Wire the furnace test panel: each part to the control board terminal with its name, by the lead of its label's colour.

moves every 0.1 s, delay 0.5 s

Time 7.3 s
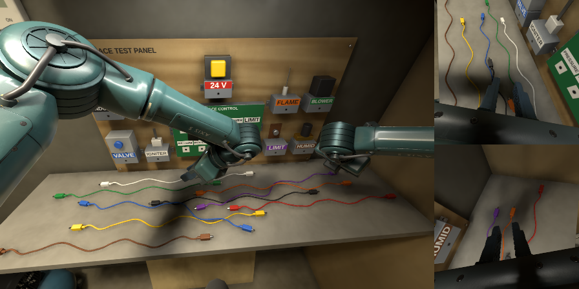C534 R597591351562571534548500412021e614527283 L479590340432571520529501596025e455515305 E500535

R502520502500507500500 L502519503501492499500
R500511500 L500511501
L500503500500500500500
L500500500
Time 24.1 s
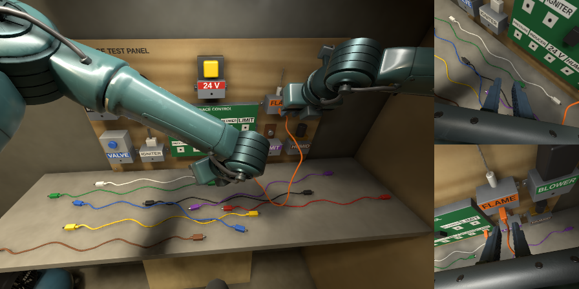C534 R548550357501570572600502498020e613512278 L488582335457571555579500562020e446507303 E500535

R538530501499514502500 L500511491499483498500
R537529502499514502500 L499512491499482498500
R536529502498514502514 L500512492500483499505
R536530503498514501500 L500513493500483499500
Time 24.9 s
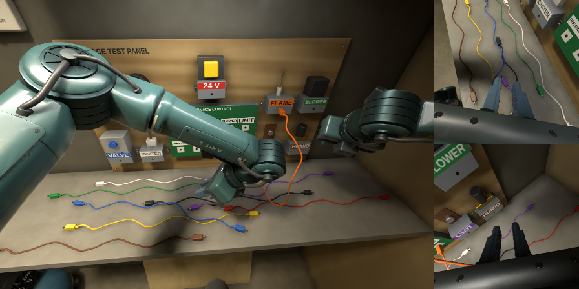C534 R580571349525573563590507457022e624524266 L488592326438574525536499593023e455518306 E500535

R518533528498513502500e485503529 L500516497499484498500
R507536525499511502500 L499515498499486498500
R501535517499509501500 L500513499500489499500
R498528509500506501500 L500509499500493500500
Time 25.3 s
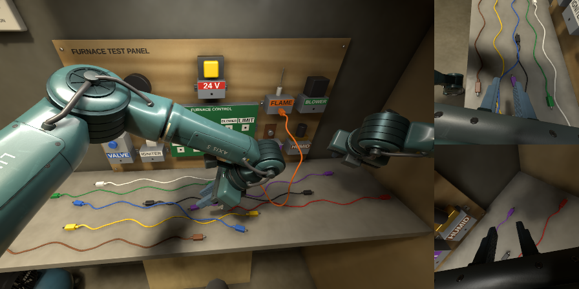C534 R596585353536575555578508438034e625529267 L488598323435576507509499600025e456525308 E500535

R499520504500503501500 L500506499500496500500
R500511501 L500503500
hold
L500500500
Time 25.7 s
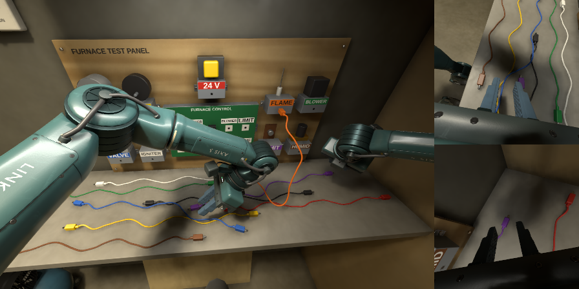C534 R601600363543577547566508425034e618531279 L488604322437577492488500599025e457531309 E500535

R499499500
hold
hold
R502502503500502500500 L497504504500501500500
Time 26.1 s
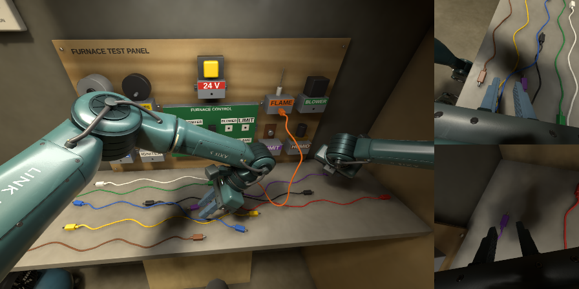C534 R600606364544577545564509424034e616534282 L488606322437577490484500599025e457532309 E500535

R504506508500506500500 L492511511500504500500
R507510511500507499500 L489514518500505500500
R510513512500505499500 L487512522500503499500
R509514510 L489511518500502499500
R505515506 L494511510500501500500
R502514502 L499512504
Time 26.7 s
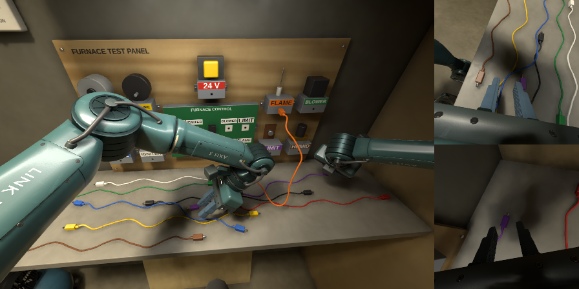C534 R601607366546577544561509421034e615534284 L486608324437577492487500599025e456533309 E500535

R501514500 L500513501
R500510500 L500509500
L500504500
hold
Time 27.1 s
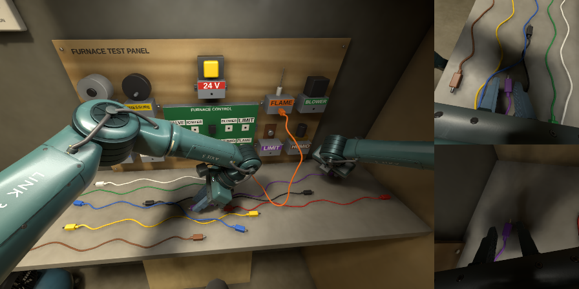C534 R604613370548577542557508418034e612538288 L482613331437578494490500600025e455536310 E500535

R499506500499500501466 L501502501500500500475
hold
hold
L500502503
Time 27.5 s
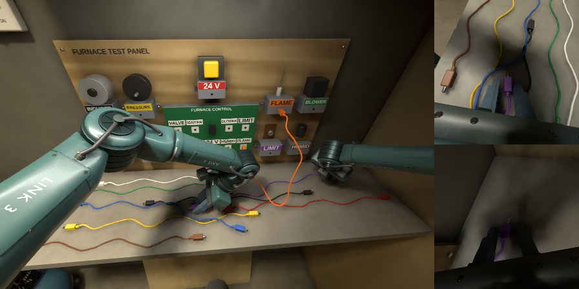C534 R605616370549576542557508418034e611539289 L482617332437578494490500599025e456539310 E500535

R500505501500500501500
hold
hold
hold
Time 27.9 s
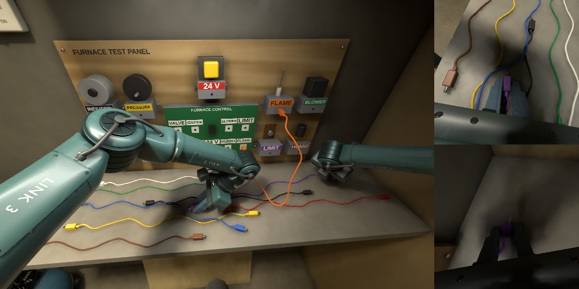C534 R605616370549577542557508418015e611539289 L482617332437577493490500599012e456539310 E500535

R500493501 L499495502500502500500
R500480500 L499486502500504500500
R500463498 L500475501500507500500
R501452494e509477487 L501468500500509500500
R502448490500497499500 L501465500500511500500
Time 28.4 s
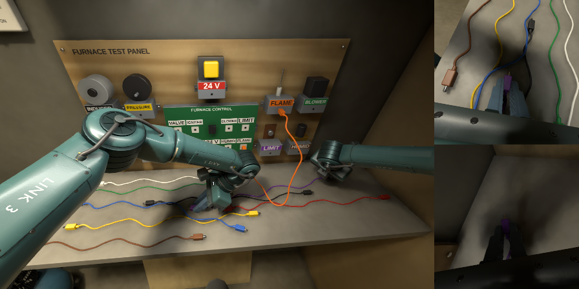C534 R605616370549576542557508418012e611539289 L482617332437577493490500599012e456539310 E500535

R502450485500493499500 L500465501500513500500
R502453477500490499500 L501465501500515500500
R502457470500489499500 L502465501499515500500e494470493
R502465464500488499500 L503465502500515501500e494472492
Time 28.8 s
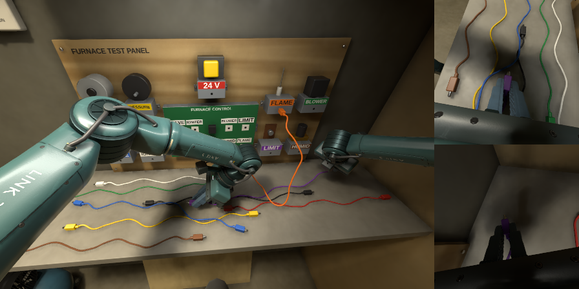C534 R605602369548577542557509418012e614532285 L482607332437578500500500600012e453531309 E500535

R500472458500487498500 L503465502500516501500e492475492
R491478456500486498500 L504465502500517500500
R480482457500486499500 L505464503500518500500e493470488
R468487464499485499500 L506464503500518500500e495467484
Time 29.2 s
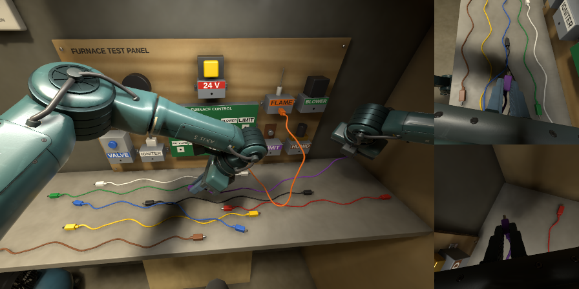C534 R605581359543577548568508427012e623527270 L483591332439578514522500598012e450519307 E500535

R457491472499484498500 L507465503500517501500e493472485
R450495481499484498500 L508466503500517501500e491480488
R446497488499485499500 L509466504499518500500e489483489
R445500493499485500500 L511466505499518500500
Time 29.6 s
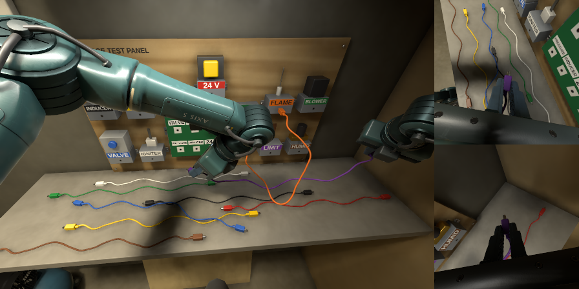C534 R601571340533576556582507443012e631532251 L484576333444577530547499588012e446507303 E500535

R444501497499484500500 L513467505500518500500
R444504500499484500500e481475535 L515467506501518500500
R445507504499485499500 L517469507500518500500
R448512511500486499500 L520471508500517500500
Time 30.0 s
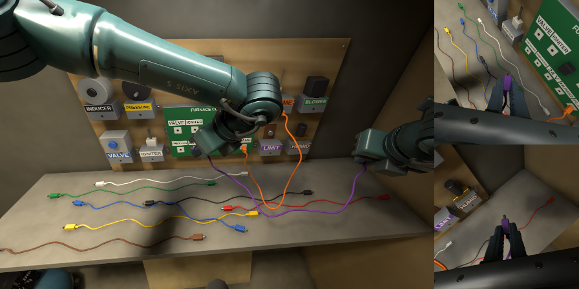C534 R581568331521576562593504464012e630530252 L488560335454577544569500573012e442497297 E500535

R454518519500486500500 L523476510500516500500
R467524529500488500500 L526489513500516500500
R480529537500490500500 L525503515500516500500
R490532541500493500500e486512521 L518517516500515500500
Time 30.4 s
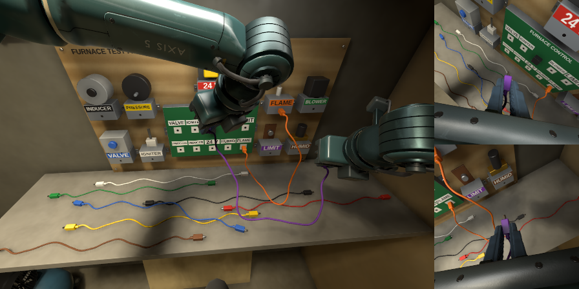C534 R557569331508576564599502486012e622520268 L495546337468577555586500551012e439492293 E500535

R496532541500496500500e486512519 L511526515500513500500
R498529538500498500500e486513518 L505527513500511500500
R501525533 L502523512500508500500
R507518526 L501518509500505500500
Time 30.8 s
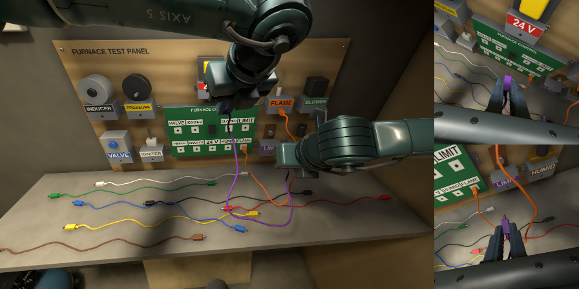C534 R541580342497577564600501504012e612520283 L505541342482577561596500528012e442493294 E500535

R515513519 L500513507500503500500
R519507511 L500506503501502500500
R519503504
R512500501
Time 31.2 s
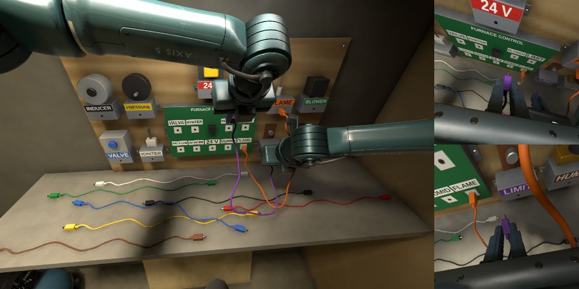C534 R539592358494577563600501508012e606525291 L508551348492577563599500512012e440499298 E500535

R505499500 L500500500
hold
hold
hold
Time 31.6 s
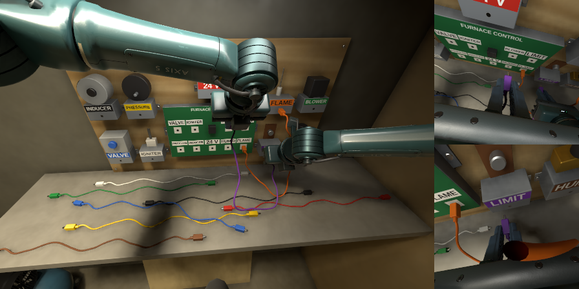C534 R546596364494577564600501508012e608528289 L508554350494576564600500509012e439500299 E500535

hold
hold
R500500506
R500499512501500499500
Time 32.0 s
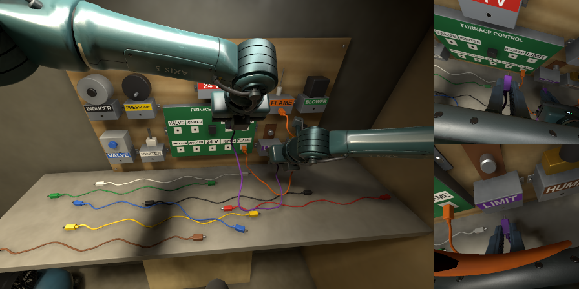C534 R547595364494577564600501508012e609528289 L508554350494576564600500509012e439500299 E500535

R499500512
R500501510
R500502510
R500503512
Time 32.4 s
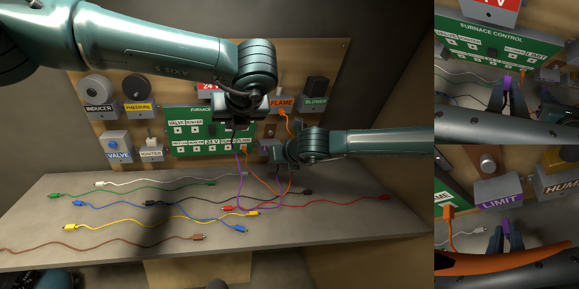C534 R547595365494577564600501508012e609528289 L508554350494577564600500509012e439500299 E500535

R500503516500501500500
R500502516
R500502517
hold
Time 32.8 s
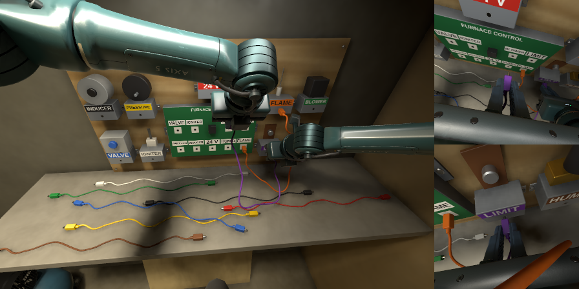C534 R547595369495576564600500508012e607528292 L508554351494576564600500509012e439500300 E500535

hold
hold
R501503512
R501503506
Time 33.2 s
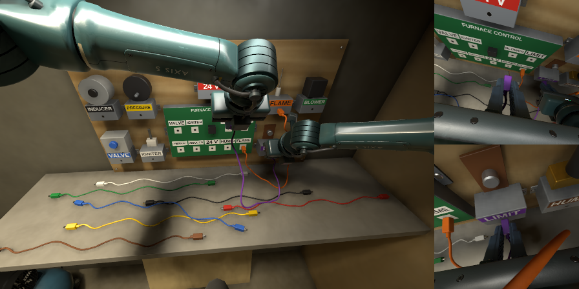C534 R546595371495578563600500507012e605528294 L508554351494576565600500509012e439501301 E500535

R501503502
R500502499
R500502499
R500502499
